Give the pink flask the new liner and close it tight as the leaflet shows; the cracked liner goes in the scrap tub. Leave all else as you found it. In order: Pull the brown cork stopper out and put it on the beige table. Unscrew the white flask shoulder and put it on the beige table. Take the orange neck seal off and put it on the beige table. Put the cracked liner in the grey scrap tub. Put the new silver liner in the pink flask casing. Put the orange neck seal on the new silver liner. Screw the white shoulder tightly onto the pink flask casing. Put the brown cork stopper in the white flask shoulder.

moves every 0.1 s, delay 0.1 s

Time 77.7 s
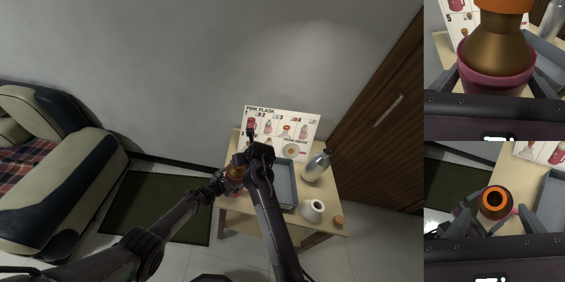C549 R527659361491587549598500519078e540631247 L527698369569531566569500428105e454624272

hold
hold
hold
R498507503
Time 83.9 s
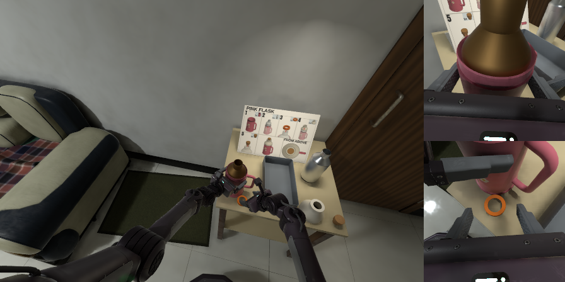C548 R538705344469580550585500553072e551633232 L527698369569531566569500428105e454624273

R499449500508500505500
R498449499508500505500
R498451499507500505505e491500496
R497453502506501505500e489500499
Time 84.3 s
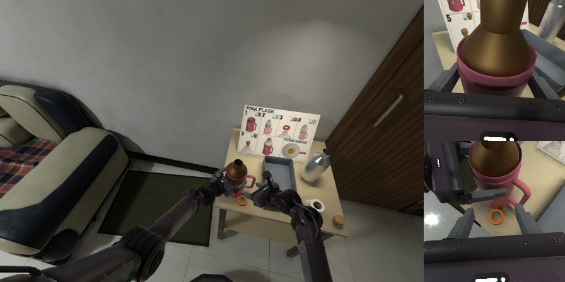C548 R538686344464573558585499553067e549633227 L527698369569531566569500428105e454624273

R491459509503507502500
R486466517500513500500
R482475523496518498500e496500509
R479483525493520497500e517502519
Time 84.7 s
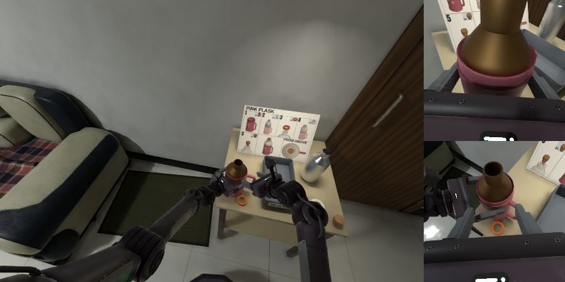C548 R535668349468569565590500544067e543632226 L527698369569531566569500428105e454624273

R482490519493517498500e523503524
R489494512495512498500
R495496505497506499500
hold
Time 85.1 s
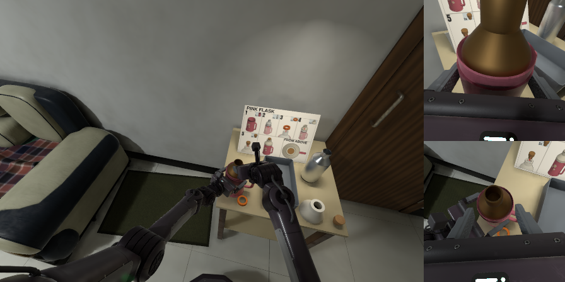C549 R529663358487576564598500520067e551633234 L527698369569531566569500428105e454624272

R499499498
hold
R499501500
R498507506
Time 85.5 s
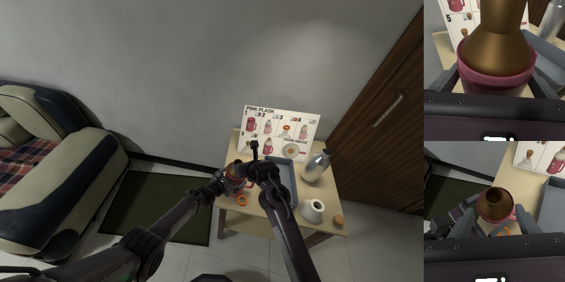C548 R528663358488577563598500519067e551633235 L527698369569531566569500428105e454624273

R497514513
R496520518
R495523520
R495519516
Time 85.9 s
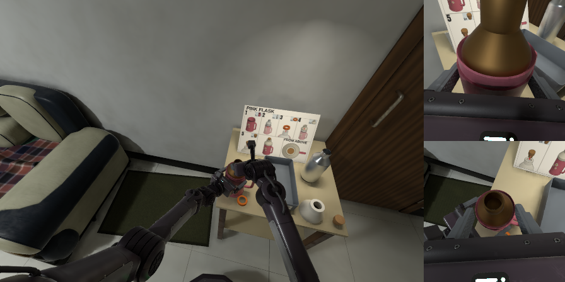C548 R527669364488577563598500519067e550633240 L527698369569531566569500428105e454624273

R497513511501500500466
R498507505
R499502501
hold
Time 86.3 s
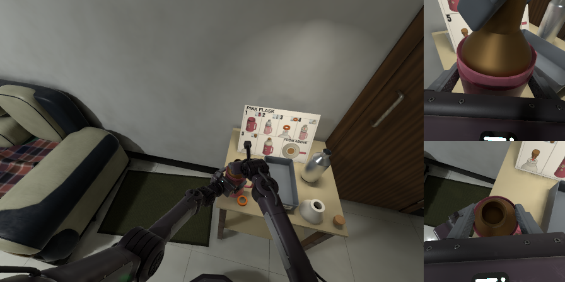C549 R526676370488576563598500519067e549632245 L527698369569531566569500428105e454624272

hold
hold
hold
hold
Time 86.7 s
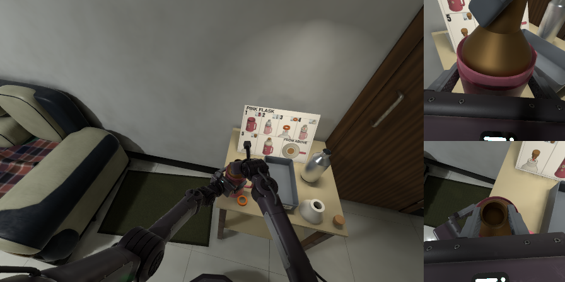C549 R526676370488576564598500519042e549632245 L527698369569531566569500428105e454624272

hold
R500491498
R500480498
R499466499
R499457499
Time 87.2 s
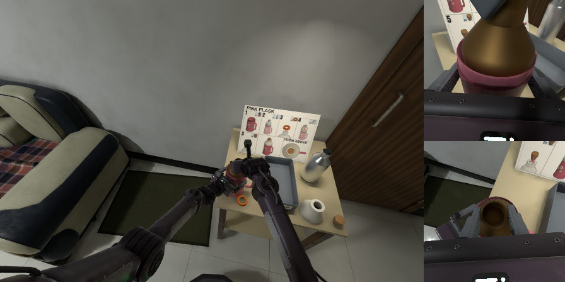C549 R526673370488576563598500519042e549632245 L527697369569531566569500428105e454624272

R499452499
R499451499
R499450499
R499451499
